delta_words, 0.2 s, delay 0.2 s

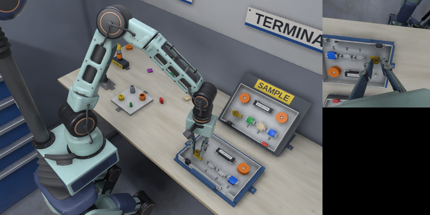R 130 843 639, 0 100 0, -91 0 40, 24. Base. Camera 905, -1 69 72, 100 1 0

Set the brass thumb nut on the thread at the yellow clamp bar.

R right 1 down 2 cw 40 open 10 B500500500
